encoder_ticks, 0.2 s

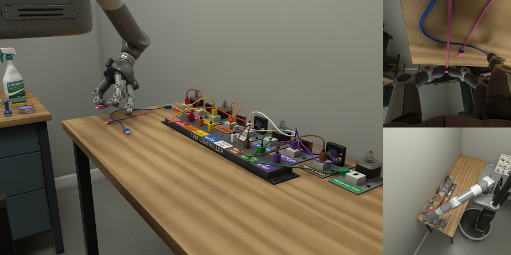R joints -54 87 -21 50 -1 111 71, 375 410 54, -64 -28 -71, 27 -95 12, 5, tips 0 -17 158, 30 99 175, 0 12 160, -30 95 176. Torso joints 977. Base. Camera -124 -749 378, 57 76 -31, 80 -60 -1
1435,3042,1811,2614,2039,3312,2851,5,0,-17,158,30,99,175,0,12,160,-30,95,176,977,0,0,2048

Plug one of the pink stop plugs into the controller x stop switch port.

1415,3006,1818,2660,2018,3257,2784,0,0,-12,155,30,97,176,0,4,156,-30,94,176,978,0,0,2048
